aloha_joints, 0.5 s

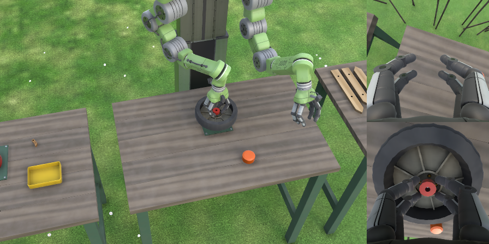R joints -27 -43 87 68 122 145 47, 370 -48 92, 0 0 -100, -22 98 0, 28, tips 19 -22 147, 18 22 147, -18 22 147, -18 -22 147. L joints 10 3 43 88 131 133 -133, 593 287 188, 46 8 -88, 27 -96 5, 45, tips 18 30 146, 18 -30 146, -18 -30 146, -18 30 147. Torso joints 751. Base. Camera 1602 -488 1593, -62 14 -77, 23 97 0
[0.172, 0.047, 0.749, 1.531, 2.288, 2.321, -2.315, 0.35, 0.018, 0.030, 0.146, 0.018, -0.030, 0.146, -0.018, -0.030, 0.146, -0.018, 0.030, 0.147, -0.479, -0.751, 1.512, 1.180, 2.133, 2.528, 0.822, 0.22, 0.019, -0.022, 0.147, 0.018, 0.022, 0.147, -0.018, 0.022, 0.147, -0.018, -0.022, 0.147, 0.751, 0.000, 0.000, 0.000]

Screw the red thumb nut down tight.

[0.173, 0.030, 0.777, 1.510, 2.299, 2.304, -2.304, 0.36, 0.018, 0.031, 0.146, 0.018, -0.030, 0.146, -0.018, -0.030, 0.146, -0.018, 0.030, 0.146, -0.481, -0.756, 1.515, 1.176, 2.141, 2.515, -0.278, 0.22, 0.019, -0.022, 0.147, 0.018, 0.022, 0.146, -0.018, 0.021, 0.147, -0.018, -0.021, 0.147, 0.752, 0.000, 0.000, 0.000]
